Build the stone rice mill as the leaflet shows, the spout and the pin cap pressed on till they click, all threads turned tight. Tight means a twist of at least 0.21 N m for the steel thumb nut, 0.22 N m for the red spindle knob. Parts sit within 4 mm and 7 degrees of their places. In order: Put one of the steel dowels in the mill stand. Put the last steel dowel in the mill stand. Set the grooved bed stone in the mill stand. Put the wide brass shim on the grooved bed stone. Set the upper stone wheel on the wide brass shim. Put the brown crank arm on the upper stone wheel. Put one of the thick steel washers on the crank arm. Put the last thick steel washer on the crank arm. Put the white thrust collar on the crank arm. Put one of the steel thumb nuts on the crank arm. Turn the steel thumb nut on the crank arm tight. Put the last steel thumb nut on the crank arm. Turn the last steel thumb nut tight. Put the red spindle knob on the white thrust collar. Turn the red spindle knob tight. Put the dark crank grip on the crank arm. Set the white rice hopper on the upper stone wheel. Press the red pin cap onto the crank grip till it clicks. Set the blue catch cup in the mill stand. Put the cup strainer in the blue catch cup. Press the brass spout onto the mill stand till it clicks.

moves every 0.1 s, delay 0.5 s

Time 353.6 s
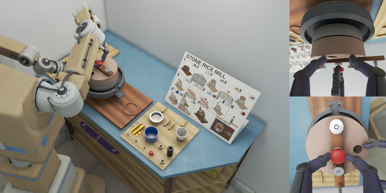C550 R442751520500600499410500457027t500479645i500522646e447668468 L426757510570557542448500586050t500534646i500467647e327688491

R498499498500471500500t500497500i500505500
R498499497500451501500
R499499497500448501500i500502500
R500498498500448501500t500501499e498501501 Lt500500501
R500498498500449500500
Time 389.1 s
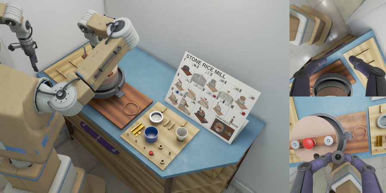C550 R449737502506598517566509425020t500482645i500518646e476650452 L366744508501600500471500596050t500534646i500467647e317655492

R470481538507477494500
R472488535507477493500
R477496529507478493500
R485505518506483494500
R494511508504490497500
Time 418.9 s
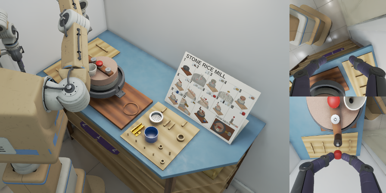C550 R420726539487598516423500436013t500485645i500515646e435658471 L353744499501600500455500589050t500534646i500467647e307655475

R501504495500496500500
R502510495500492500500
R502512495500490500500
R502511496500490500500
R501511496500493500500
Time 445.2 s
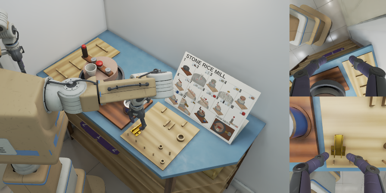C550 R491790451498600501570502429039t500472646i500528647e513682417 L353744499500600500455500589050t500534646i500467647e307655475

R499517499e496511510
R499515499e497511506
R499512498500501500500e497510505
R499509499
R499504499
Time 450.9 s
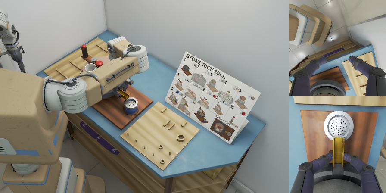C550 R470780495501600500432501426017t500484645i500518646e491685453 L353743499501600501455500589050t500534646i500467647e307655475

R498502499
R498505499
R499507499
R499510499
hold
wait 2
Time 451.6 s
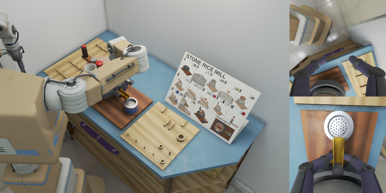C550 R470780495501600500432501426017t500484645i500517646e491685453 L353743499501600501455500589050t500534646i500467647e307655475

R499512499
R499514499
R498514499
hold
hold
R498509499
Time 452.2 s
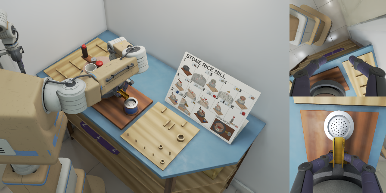C550 R470780495501600500432501426017t500484644i500518645e491685453 L353744499501600500455500589050t500534646i500467647e308656475

R498505499
R498501499
R498498499t500518492i500471487
R498497499t500506498i500489497
Rt500499500i500501500
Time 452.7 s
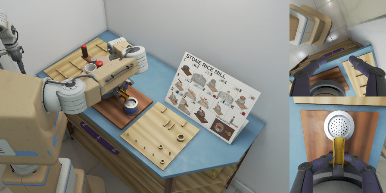C550 R471781495501600500432501426017t500484644i500518644e491686453 L353744499501600500455500589050t500534646i500467647e308656475

Rt500497500i500502500
Rt500496499i500504499
Rt500492500i500506500
Rt500492501i500507501
Ri500507502
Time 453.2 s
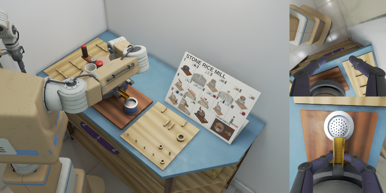C550 R470780495501600500432501426021t500482645i500520646e491685453 L353744499500600500455500589050t500534646i500467647e308655475

R499497498t500498501i500502501
R499487498t500499501
R499475496
R499467484e511480492
R498463471e517472483
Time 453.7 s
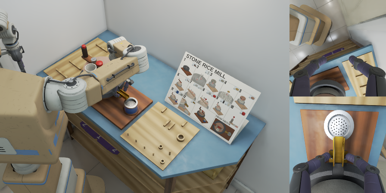C550 R470780495501600500432501426038t500473645i500528646e491685453 L353743499500600500455500589050t500534646i500467647e307655475

R498462462e519468479
R497461459e517465477
R497466462e513471479
R498469467e509475481
R498477475e506484486
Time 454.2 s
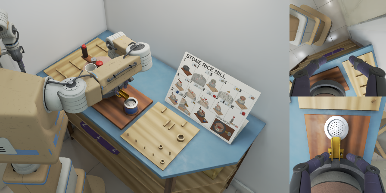C550 R470766487501600501432502426039t500473646i500528647e497677448 L353744499500600500455500589050t500534646i500467647e307656475

R498485483e504492491
R499492491
hold
hold
hold
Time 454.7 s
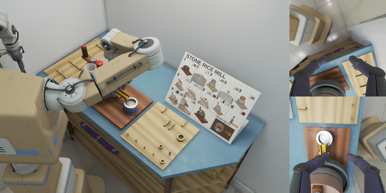C550 R469751471501600501432502426038t500473646i500528647e504663437 L353744499500600500455500589050t500534646i500467647e307655475

hold
hold
hold
hold
hold
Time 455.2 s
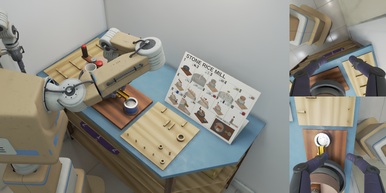C550 R470750470501600500432501426038t500473646i500528647e505663435 L353744499500600500455500589050t500534646i500467647e307655475

hold
hold
hold
hold
hold
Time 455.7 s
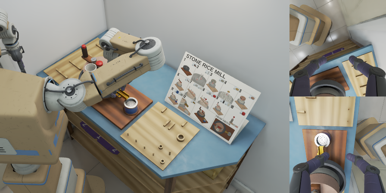C550 R470750470501600500432501426038t500473646i500528647e504663435 L353744499500600500455500589050t500534646i500467647e307655475

hold
hold
hold
hold
hold
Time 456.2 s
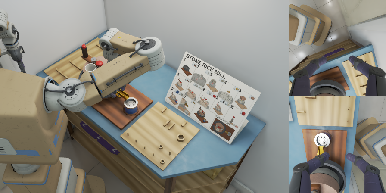C550 R470750470501600500432501426038t500473646i500528647e504663435 L353744499500600500455500589050t500534646i500467647e307655475

done
